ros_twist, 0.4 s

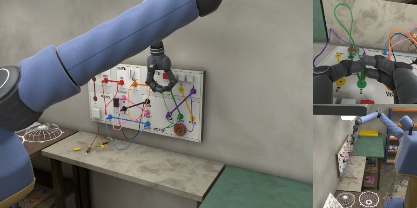R 798 -268 1166, 22 0 -98, -8 100 -1, 0, tips 0 -13 158, 15 1 159, -15 11 161. Base. Camera -398 -933 1526, 83 48 -29, 50 -87 -1

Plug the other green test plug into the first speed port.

twist: {linear: {x: 0.002, y: -0.004, z: -0.002}, angular: {x: 0.00, y: 0.00, z: 0.00}}
gripper: {position: 0.000}
thumb: {thumb_x: 0.000, thumb_y: -0.013, thumb_z: 0.010}
index: {index_x: 0.000, index_y: 0.010, index_z: 0.008}
middle: {middle_x: 0.000, middle_y: 0.010, middle_z: 0.008}
cmd_vel: {linear: {x: 0.000, y: 0.000}, angular: {z: 0.000}}
